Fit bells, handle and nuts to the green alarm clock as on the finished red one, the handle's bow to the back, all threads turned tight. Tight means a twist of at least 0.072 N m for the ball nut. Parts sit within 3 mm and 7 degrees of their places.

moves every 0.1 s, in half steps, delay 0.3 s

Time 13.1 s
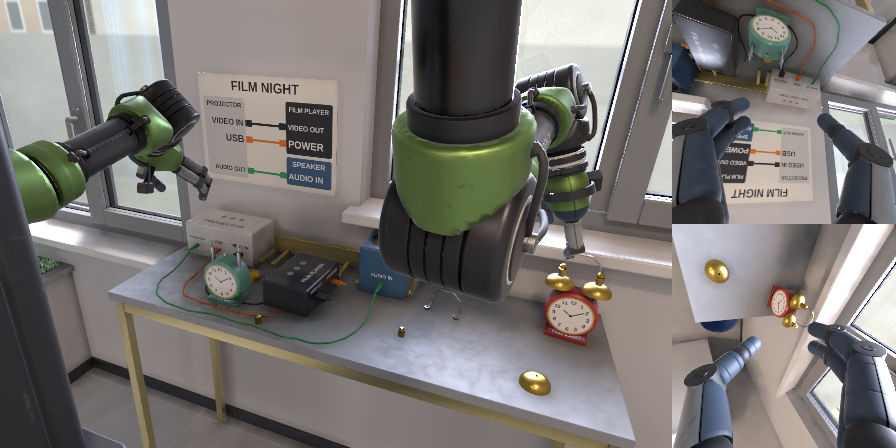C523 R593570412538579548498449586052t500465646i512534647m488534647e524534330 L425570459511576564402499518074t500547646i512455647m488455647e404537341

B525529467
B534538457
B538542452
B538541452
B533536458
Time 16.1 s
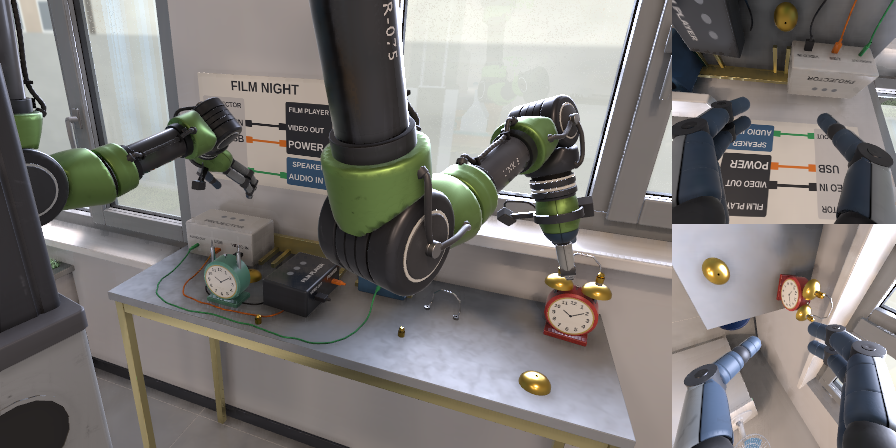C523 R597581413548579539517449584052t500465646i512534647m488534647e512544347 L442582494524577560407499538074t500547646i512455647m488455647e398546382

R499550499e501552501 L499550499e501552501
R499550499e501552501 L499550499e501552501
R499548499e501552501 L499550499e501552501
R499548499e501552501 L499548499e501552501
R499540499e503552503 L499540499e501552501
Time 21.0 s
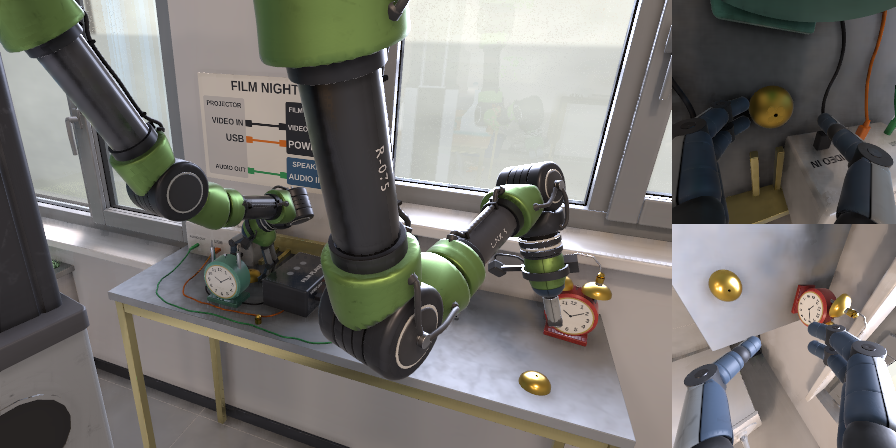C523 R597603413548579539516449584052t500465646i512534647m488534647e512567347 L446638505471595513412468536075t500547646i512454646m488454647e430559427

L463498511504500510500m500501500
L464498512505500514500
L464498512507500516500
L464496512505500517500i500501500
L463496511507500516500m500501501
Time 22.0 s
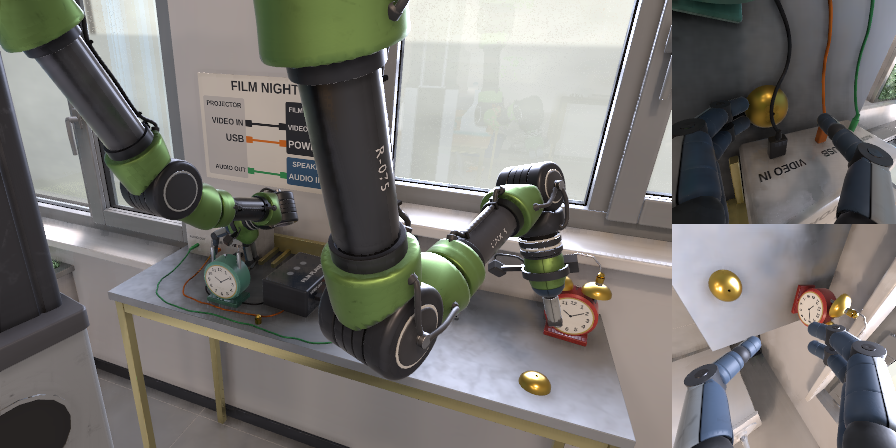C523 R597603413548579539516449584052t500465646i512534647m488534647e512567347 L432636510459590517417456533075t500547646i512454646m488454647e427559428

L486498505
Lm500499500
hold
hold
L504492496497500491500i500500501m500499500
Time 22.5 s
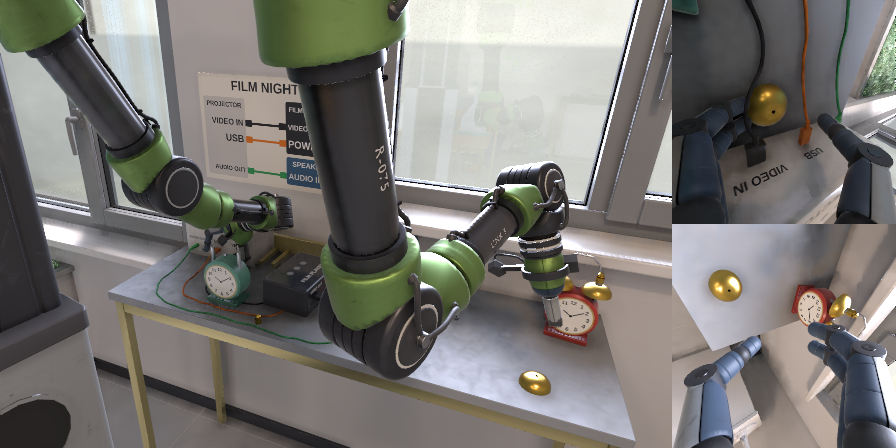C523 R597603413548579539516449584052t500465646i512534647m488534647e512567347 L426636513452585519421448532074t500547646i512455646m488456647e427559430

L510484493495502483500
L507476493489500472500
L503474494486500466500
L494472500485500462500
L487474504485500462500
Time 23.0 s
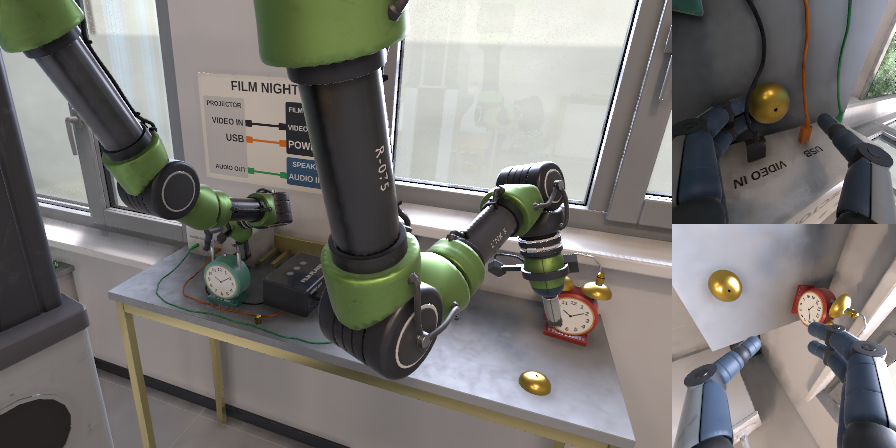C523 R597603413548579539516449584052t500465646i512534647m488534647e512567347 L427635512456588518418453533075t500547646i512454647m488455647e426560428

L474478508485500462500
L466486514485500462500i500500499
L459500515485500462500
L459512515486500466500
L469520511490500473500
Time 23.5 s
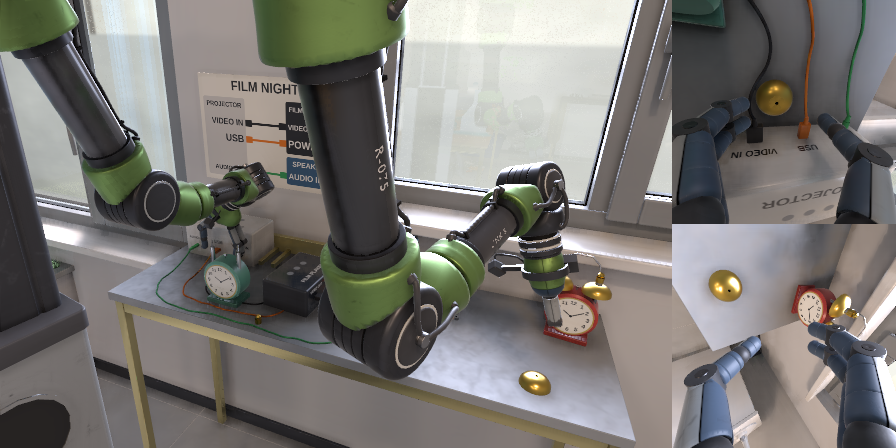C523 R597603413548579539516449584052t500465646i512534647m488534647e512567347 L426630513483598507409481537075t500547646i512455647m488455647e418563424

L480526505495500483500
L492528500497500491500
L497528497
L501526499
L500522500
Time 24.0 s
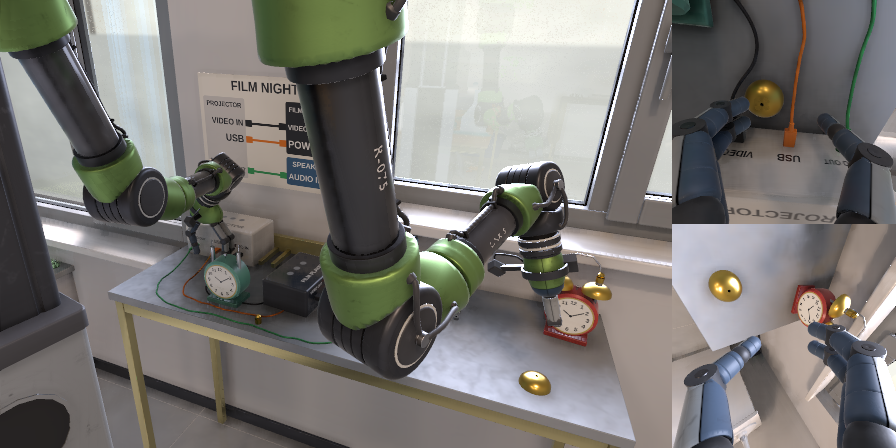C523 R597603413548579539516449584052t500465646i512534647m488534647e512567347 L419633515504600498407504537075t500547646i512455646m488455647e413563426

L493510501504500507500
L484500504507500516500
L480492505510500524500
L479490507510500527500
L479492507511500526500i500501501
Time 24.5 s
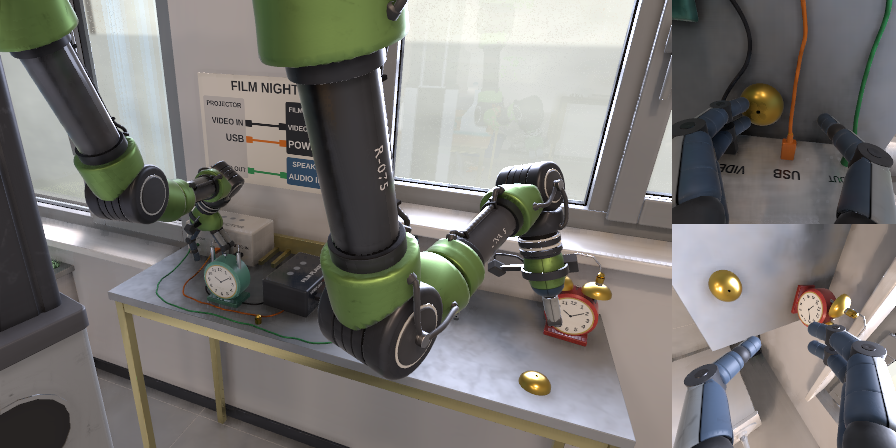C523 R597603413548579539516449584052t500465646i512534647m488534647e512567347 L419638515503600499407503537075t500547646i512454646m488455647e413562428

L477492505510500524500
L482494504507500518500
L486496503505500514500m500501500
Li500502500
hold
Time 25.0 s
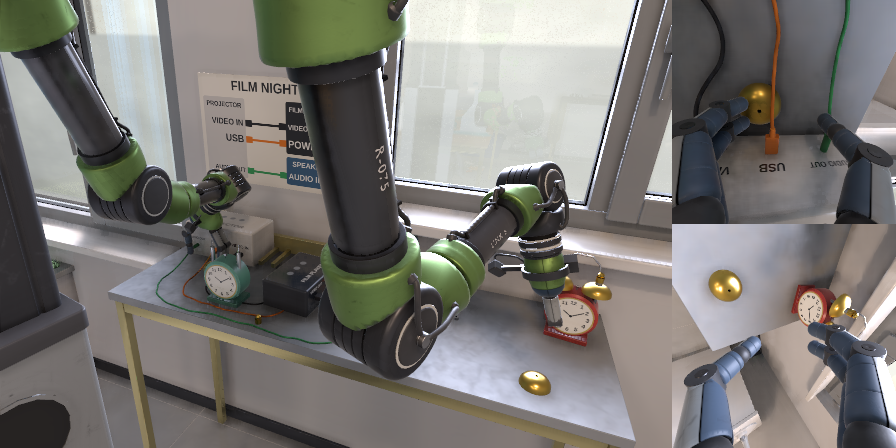C523 R597603413548579539516449584052t500465646i512534647m488534647e512567347 L414636517485599506408484537076t500547646i512453647m488454647e414562427

Li500502500
Li500501500
hold
Li500499500
hold
hold
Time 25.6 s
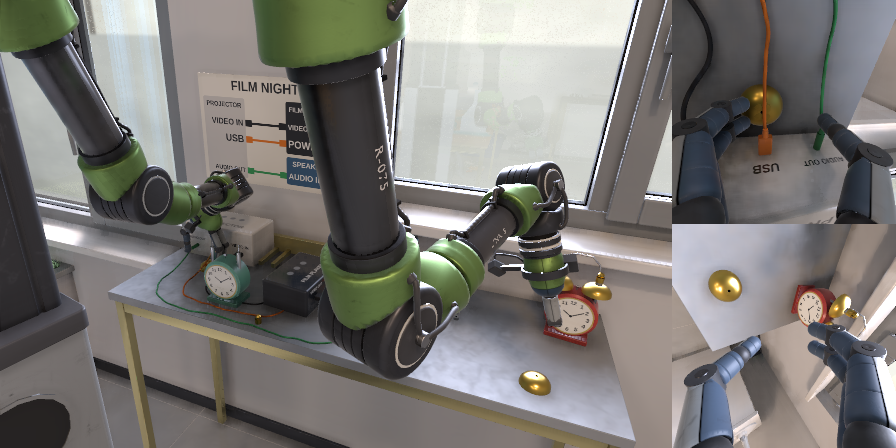C523 R597603413548579539516449584052t500465646i512534647m488534647e512567347 L413636518481598508409479536075t500547646i512455647m488454647e415562427

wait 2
L510498493503500506500
L520500489506502511500
L524508488507502516500
L519512490505500517500
L501508499507500518500
L487498504508500520500
L474494508510500521500
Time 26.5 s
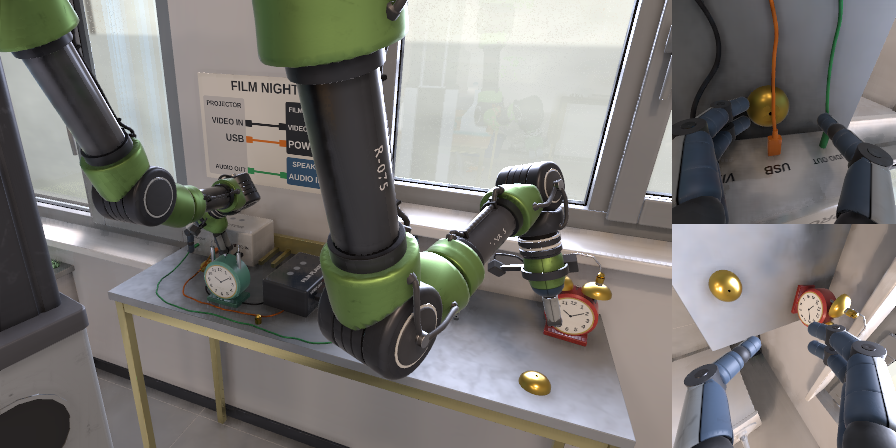C523 R597603413548579539516449584052t500465646i512534647m488534647e512567347 L416637517474596511411472536075t500547646i512454647m488454647e416562426

L473490510510500524500
L472492508510500524500
L474492508510500521500
L480494505507500516500
L487494504506500511500
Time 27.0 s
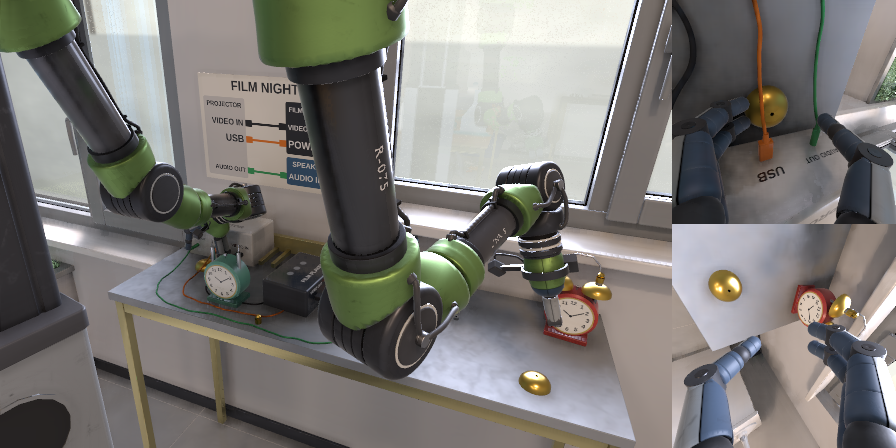C523 R597603413548579539516449584052t500465646i512534647m488534647e512567347 L412636518459590516417456534075t500547646i512454647m488454647e419561428

L493496501
L497496500501500501500
L504490496497500491500
L511484492493500482500
L511478492489500472500
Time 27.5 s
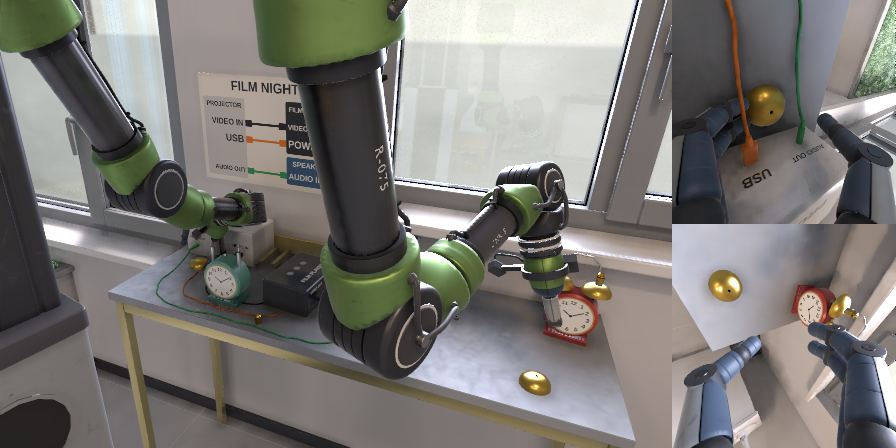C523 R597603413548579539516449584052t500465646i512534647m488534647e512567347 L409635520451585520422447532075t500547646i512454647m488454647e420560430

L506476494486500466500
L499474499483500463500
L493474501484500460500
L482478507484500460500
L472484511485500462500
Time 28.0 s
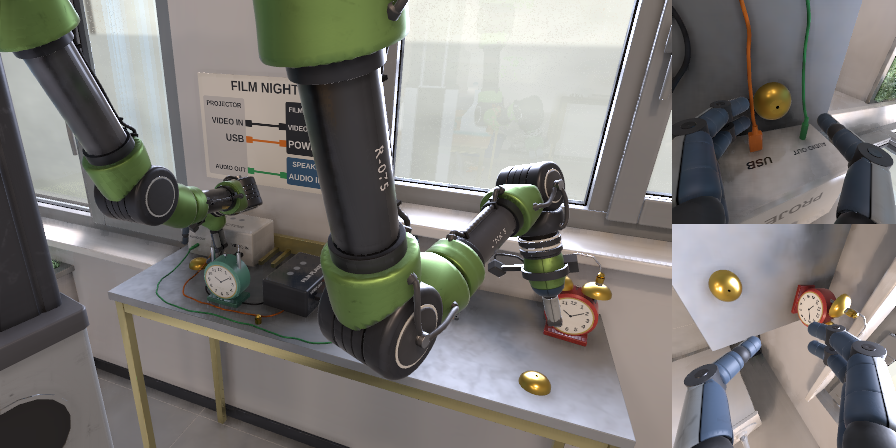C523 R597603413548579539516449584052t500465646i512534647m488534647e512567347 L411632519466593514414463535075t500547646i512454647m488455647e417562427

L462498515485500462500
L460510514488500464500
L467520512490500473500
L480526505493500482500
L492528500
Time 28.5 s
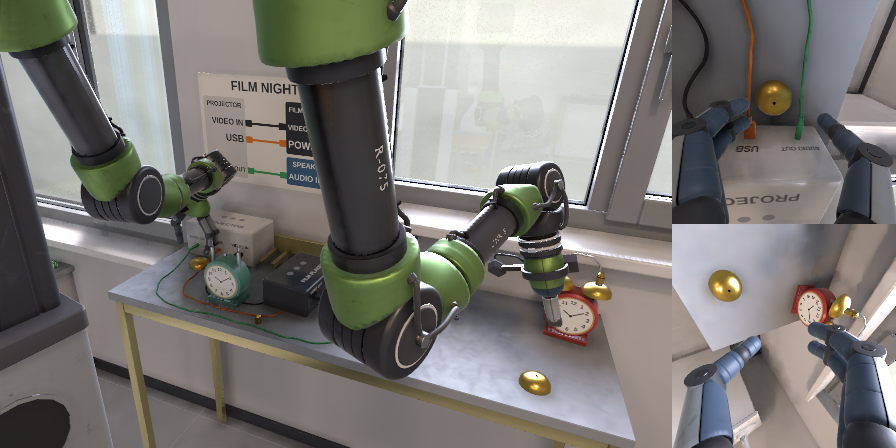C523 R597603413548579539516449584052t500465646i512534647m488534647e512567347 L407629520494600502408493538075t500547646i512454647m488455647e411563428

L499528499
L500526497
L500522497
L494512500503500509500
L487500504507500516500
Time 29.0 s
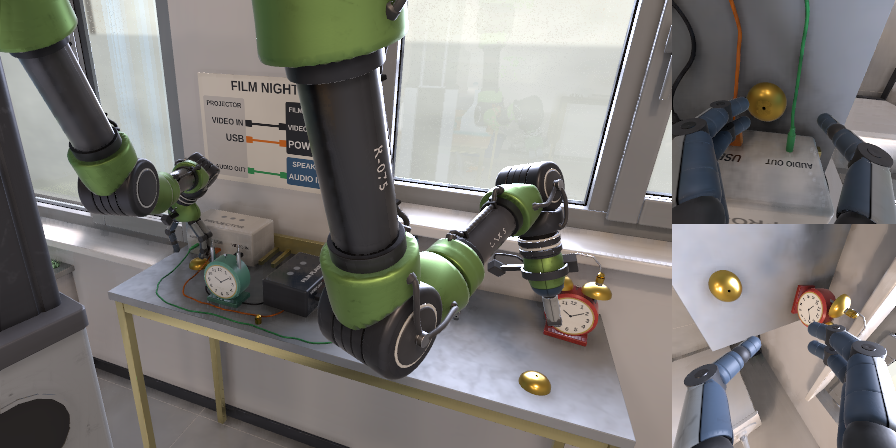C523 R597603413548579539516449584052t500465646i512534647m488534647e512567347 L404635522505600498408505538075t500547646i512454647m488455647e408561431

L480492505510500524500
L476488507511500526500
L477490505511500526500i500501500
L479490507508500523500
L484492504507500518500
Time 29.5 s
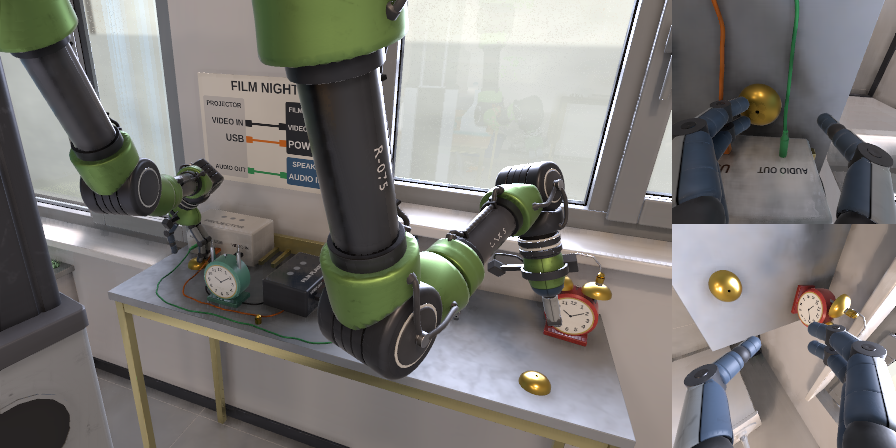C523 R597603413548579539516449584052t500465646i512534647m488534647e512567347 L401637523495600502408495538075t500547646i512454647m488455647e409561432

L487494504505500514500
hold
hold
hold
hold
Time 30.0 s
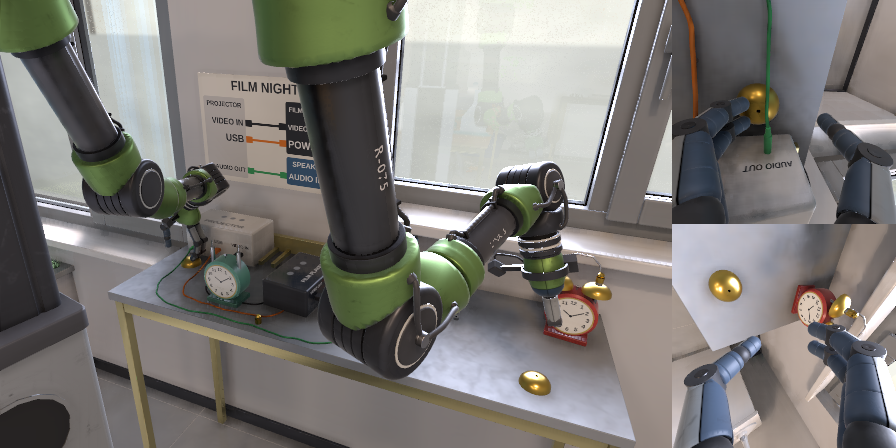C523 R597603413548579539516449584052t500465646i512534647m488534647e512567347 L397635524481598507409480537075t500547646i512454647m488455647e410561431

L510504493503500506500
L519508490504498510500
L524514488508498514500
L517514492508500517500
L503506497510500519500
L487498504508500520500
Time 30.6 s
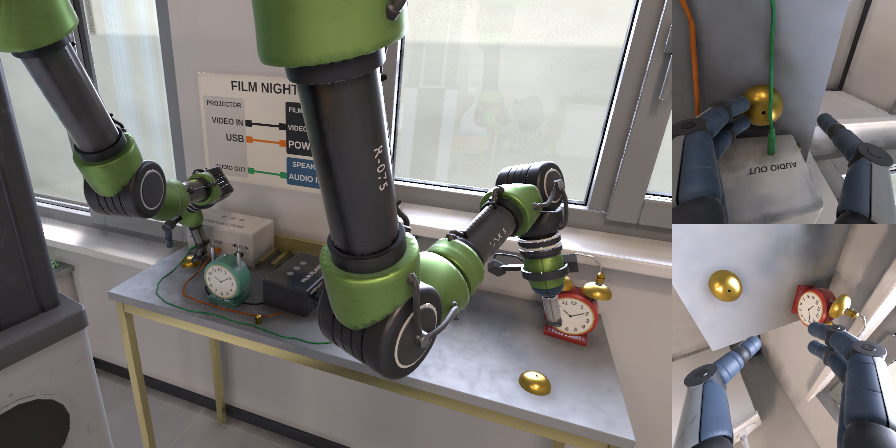C523 R597603413548579539516449584052t500465646i512534647m488534647e512567347 L399636523477597509410475536075t500547646i512455647m488455647e411561431

L474492508510500521500
L470492510510500524500
L470492510510500524500
L474492508508500523500
L480492505507500516500
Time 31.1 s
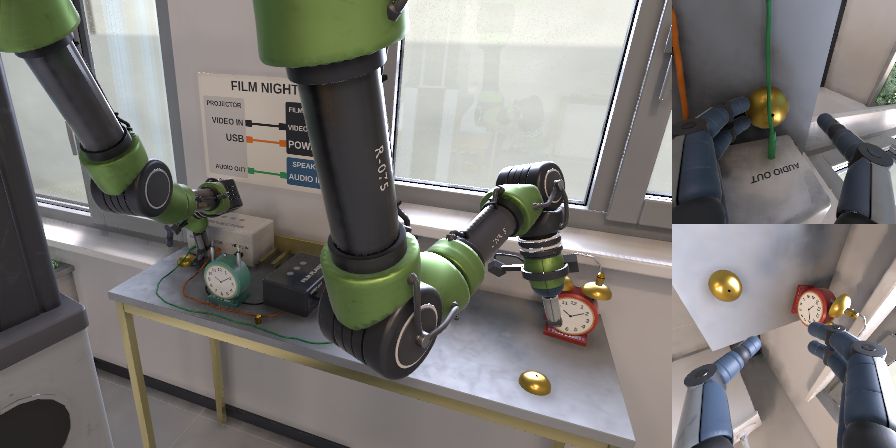C523 R597603413548579539516449584052t500465646i512534647m488534647e512567347 L397637524463592515415460534075t500547646i512455647m488455647e413561431

L486494503506500511500
hold
L497496500501500501500
L506490497496500493500
L513484493492500483500
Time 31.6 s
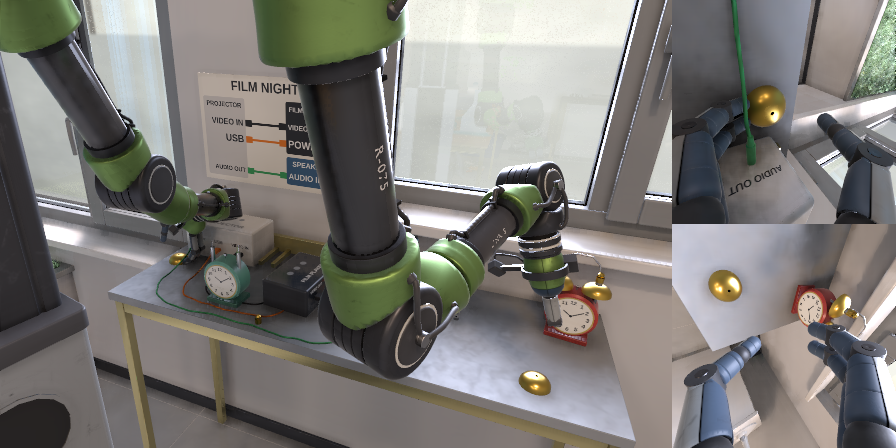C523 R597603413548579539516449584052t500465646i512534647m488534647e512567347 L393635526452585520421448531075t500547646i512455647m488455647e414559434

L510478493489500472500
L506476494486500466500
L499474499485500462500
L494474500484500460500
L482476507485500459500
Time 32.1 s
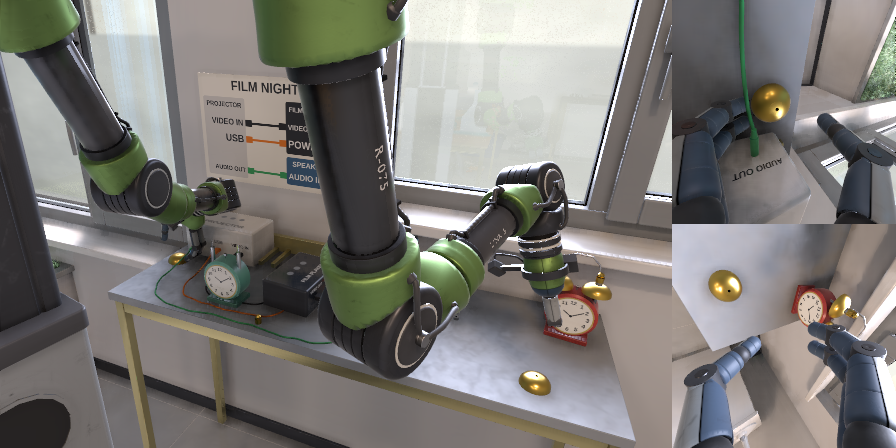C523 R597603413548579539516449584052t500465646i512534647m488534647e512567347 L394633525461590516416457533075t500547646i512455647m488455647e413561431

L472484511485500459500
L462498515485500462500
L460512514486502466500
L467522509489500474500
L480524505495500483500
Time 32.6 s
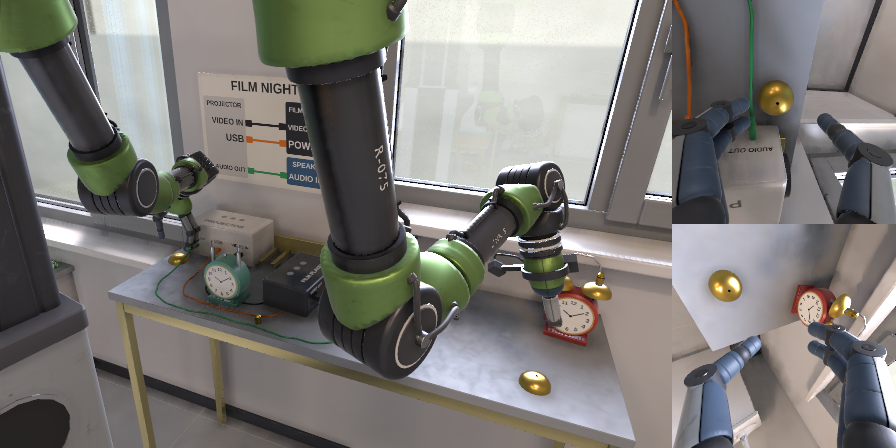C523 R597603413548579539516449584052t500465646i512534647m488534647e512567347 L392629526489599505408488537075t500547646i512455647m488455647e408561431

L490526501497500491500
L497526497
L500526497
L501522499
L493514501501500501500
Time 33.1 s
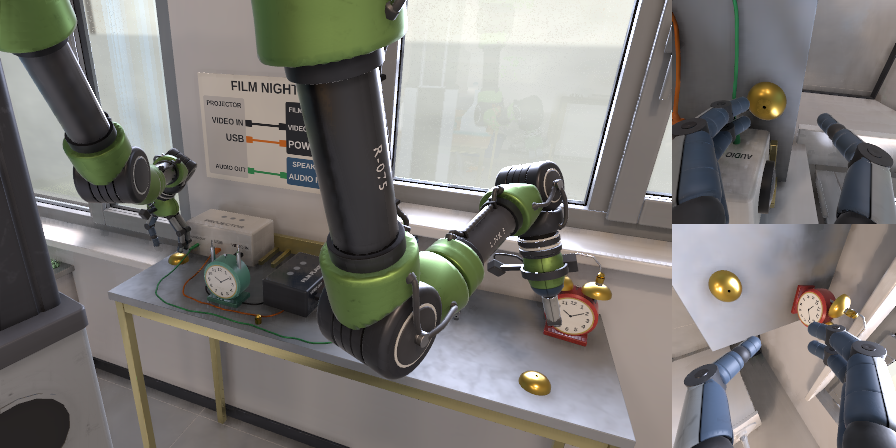C523 R597603413548579539516449584052t500465646i512534647m488534647e512567347 L387634528504600498407505537075t500547646i512455647m488455647e402558438

L483504505
L476500507501500504500m500499500
L474496508503500506500
L474496508503500506500
L476496507503500506500
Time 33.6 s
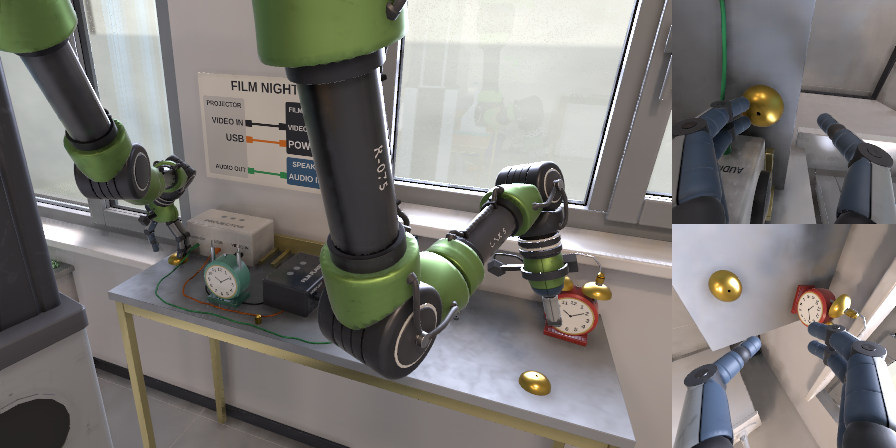C523 R597603413548579539516449584052t500465646i512534647m488534647e512567347 L386638529504600499407504537075t500547646i512455647m488455647e402557440

L479498507
L484498504
L490498501501500501500
hold
hold
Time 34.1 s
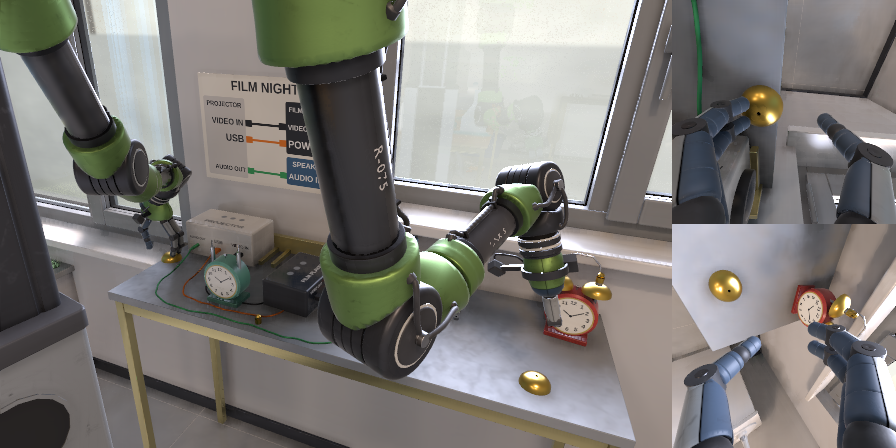C523 R597603413548579539516449584052t500465646i512534647m488534647e512567347 L380638531501600500407501538075t500547646i512455647m488454647e401555442

hold
L511500494t500496497i500504496m500504497
L523500489t500489487i500511487m500512487
L530502488t500494498i500503500m500504500
L528504486t500492499i500505500m500505500
L523508489t500497495i500502496m500502496
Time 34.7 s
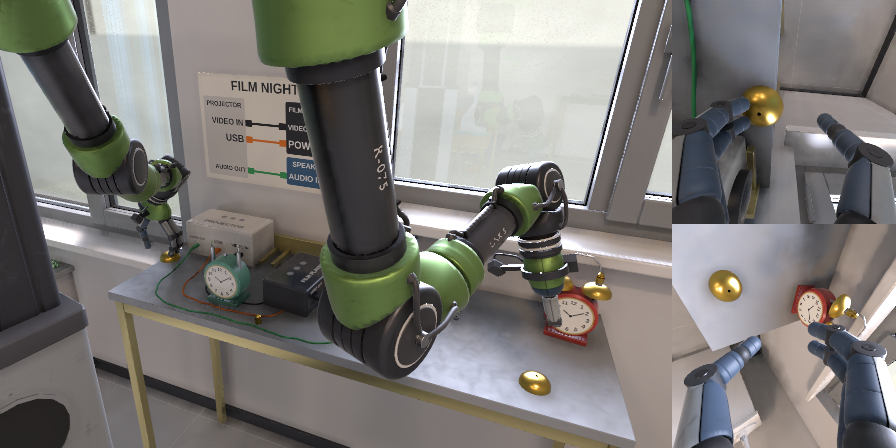C523 R597603413548579539516449584052t500465646i512534647m488534647e512567347 L380638531500600500407500537073t500545645i512456646m488456646e400555442

L519512490t500496497i500504496m500504496
L511508494t500494497i500505497m500504497
L506506497t500502498i500498499m500498499
L501510499t500499498i500500499m500500499
L500518497t500503496i500499496m500499496
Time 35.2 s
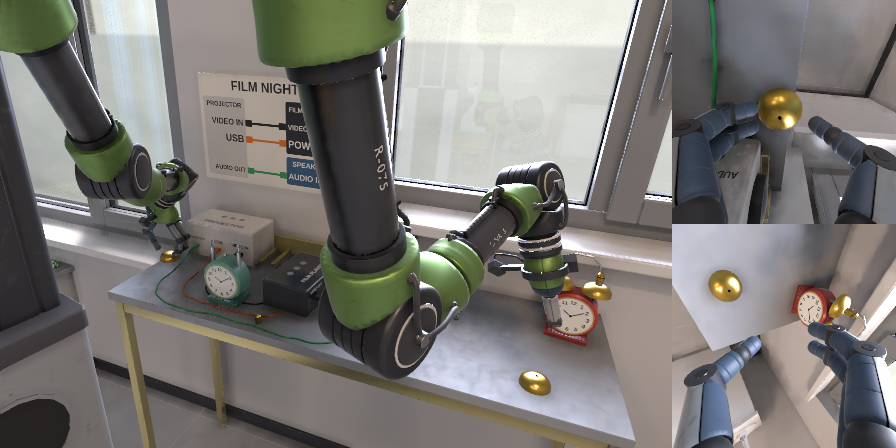C523 R597603413548579539516449584052t500465646i512534647m488534647e512567347 L385639529500600500407500538052t500534636i512466638m488466638e403557440

L500524497t500500499i500500499m500500499
L499522499t500496499i500503499m500503499
L499514499t500491497i500506498m500505498
L496506499t500491497i500507498m500506498
Lt500497498i500503499m500503499
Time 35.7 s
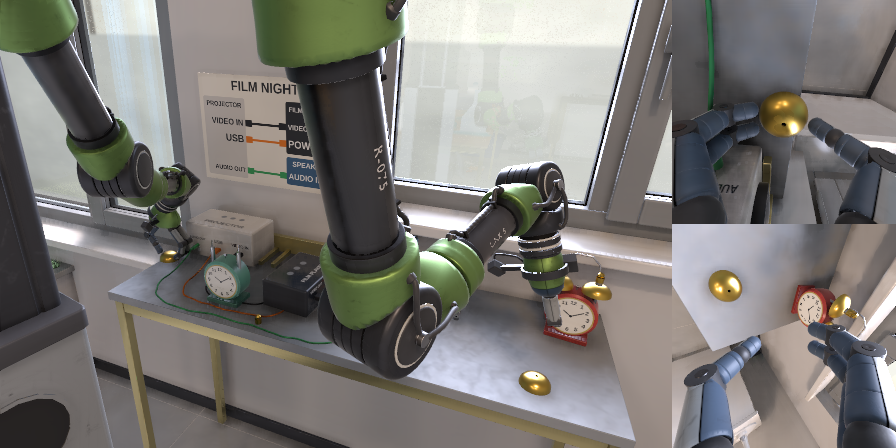C523 R597603413548579539516449584052t500465646i512534647m488534647e512567347 L386643529500600500407500538050t500534633i512466635m488467635e403556441

Lt500501500i500500499m500500499
hold
Lt500500499
hold
hold
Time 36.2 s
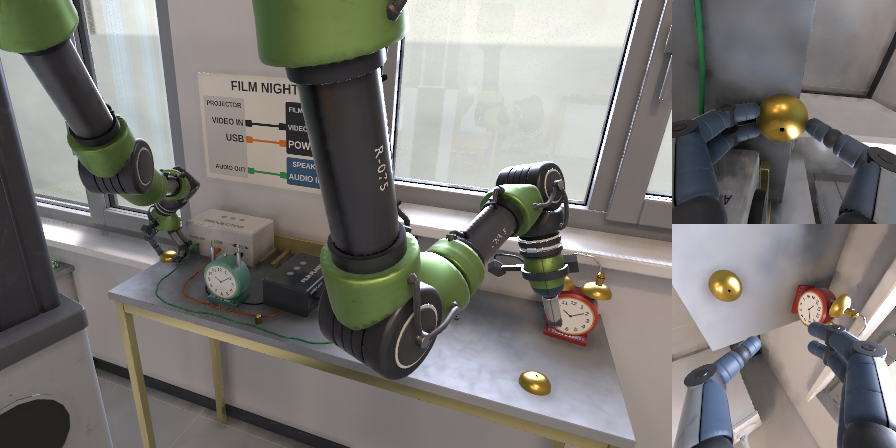C523 R597603413548579539516449584052t500465646i512534647m488534647e512567347 L386644529500600500407500538046t500531632i512468634m488468634e403555442

L500502497497500497500m500502499
L500504497496500493500i500501499
L500506497494502489500
L500508497495502486500
L501508496495500486500t500498499
L501508496494500489500t500496499i500502500
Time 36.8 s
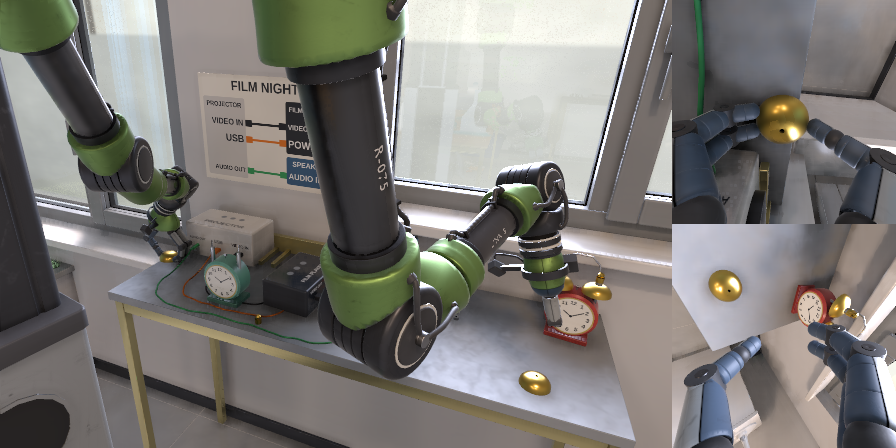C523 R597603413548579539516449584052t500465646i512534647m488534647e512567347 L386645529503600499407503537047t500532631i512468633m488468633e402554443

L501508496494500491500t500496498
Lt500497499m500502500
Lt500496499
Lt500494498i500504499m500504499
Lm500505499
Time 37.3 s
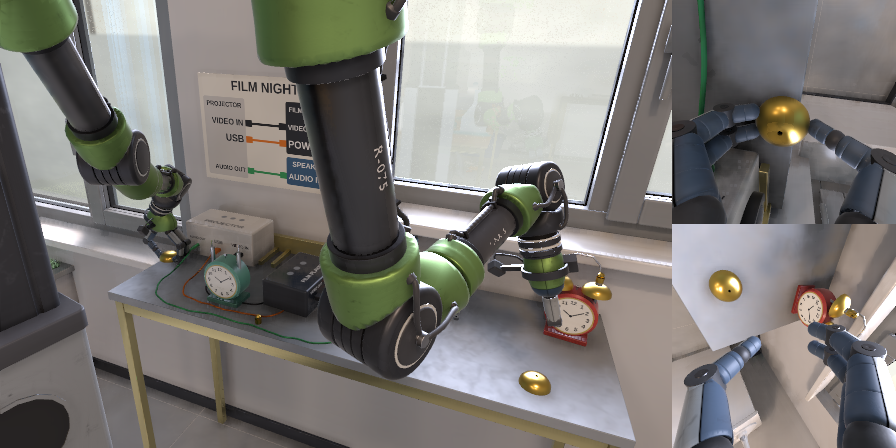C523 R597603413548579539516449584052t500465646i512534647m488534647e512567347 L386646529511599495408512538047t500532630i512468633m488468633e400552447

Lt500492497i500506497m500507497
L501504496t500492497i500506497m500507497
L501496496t500491497i500507497
L503488494
L506476489
L510466482
L513464473
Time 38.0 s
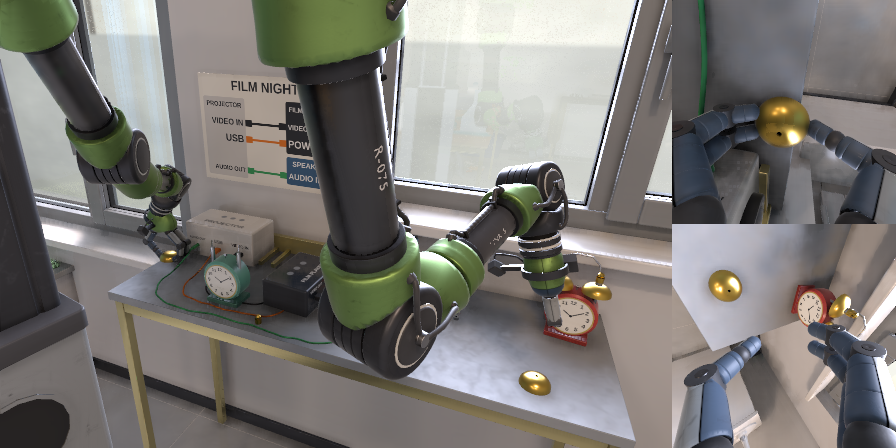C523 R597603413548579539516449584052t500465646i512534647m488534647e512567347 L386646529512599494408513537045t500531629i512469631m488468631e400552447

L515468469
L513478473
L510484482
L506492489
hold
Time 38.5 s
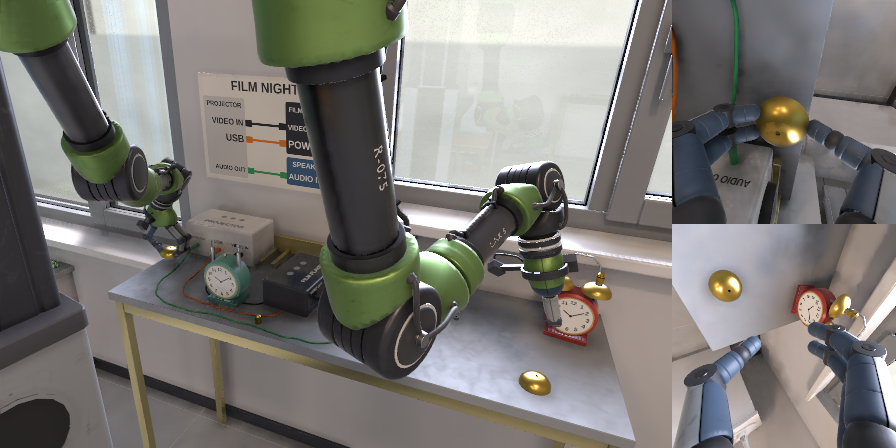C523 R597603413548579539516449584052t500465646i512534647m488534647e512567347 L388640525512599494408513538044t500530629i512469631m488469631e401557439

L500498497
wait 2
L499484499
L500468497
L507444493501504499500
L517428483500510500500
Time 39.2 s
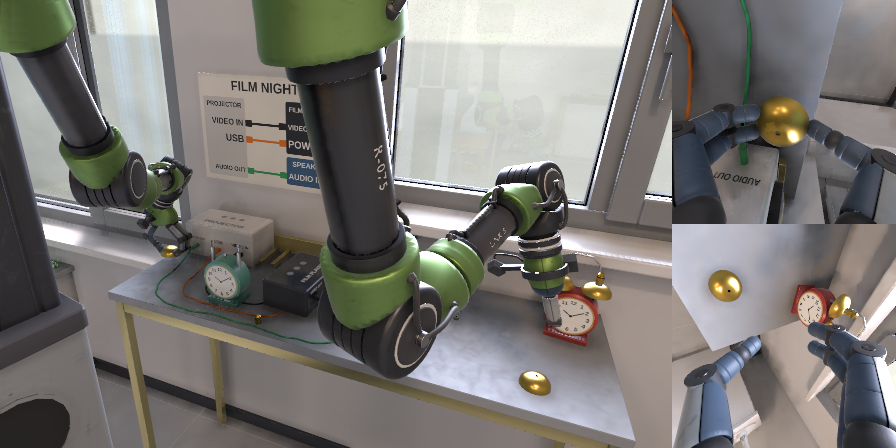C523 R597603413548579539516449584052t500465646i512534647m488534647e512567347 L389639523512599494408513538044t500530629i512469631m488469631e402559436

L540418467500522500500
L564418448499532501500
L581424435499542501500
L591428428499546501500
L594434425497548500500
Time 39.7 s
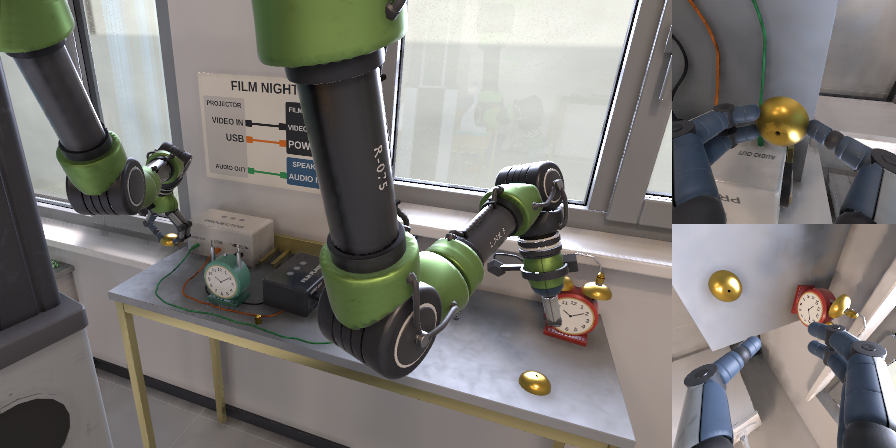C523 R597603413548579539516449584052t500465646i512534647m488534647e512567347 L392628521511599494410513542044t500530629i512469631m488469631e403562430

L597438425497550500500
L597442425496550499500
L599444423497552497500
L599448421496552496500
L599454421496552496500
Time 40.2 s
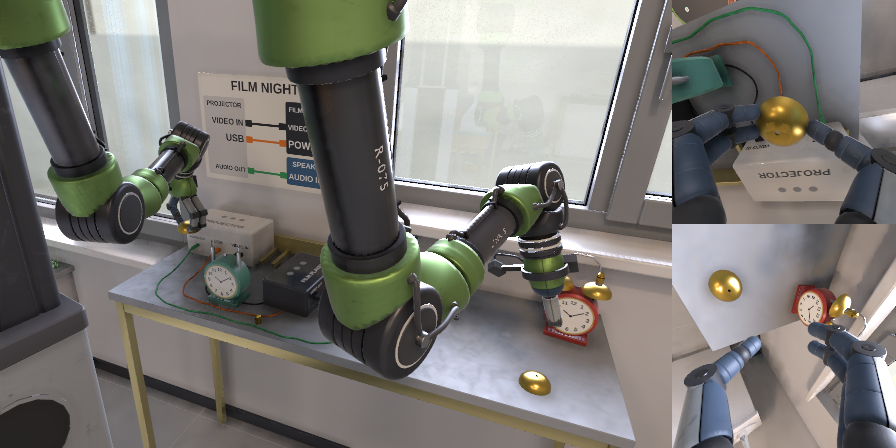C523 R597603413548579539516449584052t500465646i512534647m488534647e512567347 L410612506507599490429512569044t500530629i512469631m488469631e407567415

L593466426494550497500
L584478435496544499500
L561498454496532499500
L539514471497518497500
L517522486497508497500
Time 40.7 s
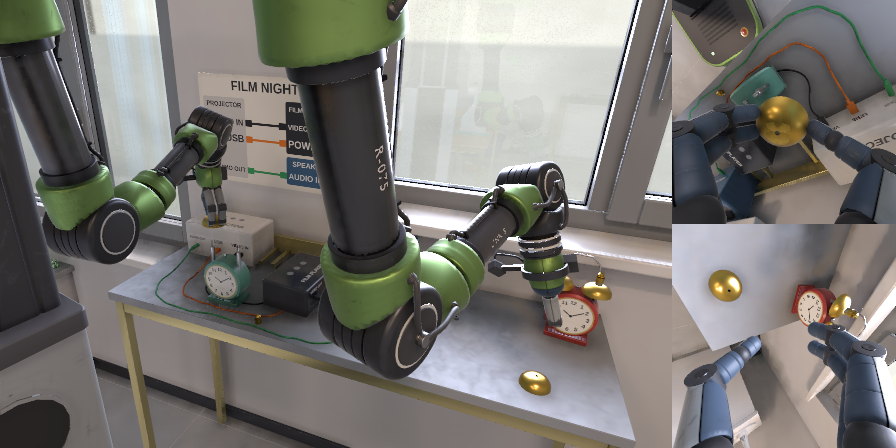C523 R597603413548579539516449584052t500465646i512534647m488534647e512567347 L431602490504599486460514590044t500530629i512469631m488469631e408569404

L504518493
L500510497
hold
hold
hold
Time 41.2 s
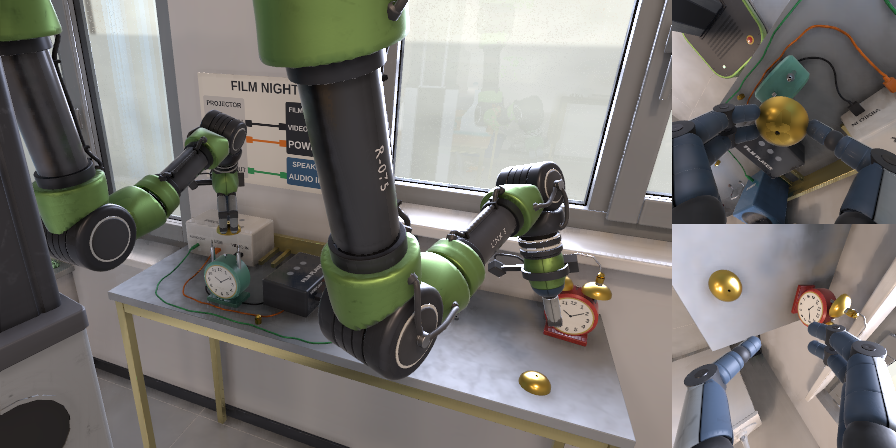C523 R597603413548579539516449584052t500465646i512534647m488534647e512567347 L440604484503599484474516595044t500530629i512469631m488469631e408570401

hold
L477500494
L459504490
L445516484
L449526485499500501500
L463532488
